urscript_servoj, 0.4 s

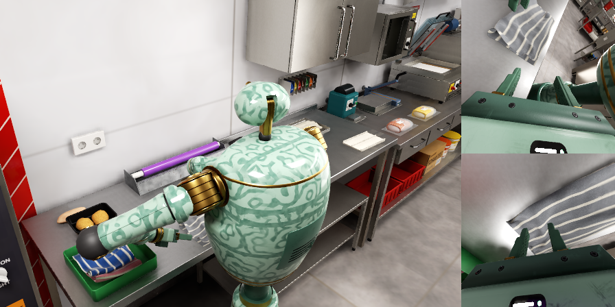R joints 52 16 -74 85 88 -109 -67, 418 -54 87, -1 0 -100, -24 -97 0, 38. L joints 50 60 -97 110 133 -30 -56, 292 126 106, -2 -83 -56, -91 -22 35, 68. Torso joints 569. Base. Camera -669 768 1105, 64 -59 -48, -67 -75 3
servoj([0.9048, 0.2813, -1.2860, 1.4796, 1.5421, -1.9075, -1.1773]) # right
rq_move(166) # right
servoj([0.8765, 1.0517, -1.6861, 1.9218, 2.3207, -0.5161, -0.9819]) # left
rq_move(98) # left
set_torso([0.569])
set_base([0.000, 0.000, 0.0000])

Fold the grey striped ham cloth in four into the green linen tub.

servoj([0.9074, 0.1608, -1.2998, 1.3190, 1.4802, -1.8511, -1.4138]) # right
servoj([0.6542, 1.0564, -1.4786, 1.8445, 2.6186, -0.6119, -1.2443]) # left
set_base([0.000, 0.000, 0.0001])
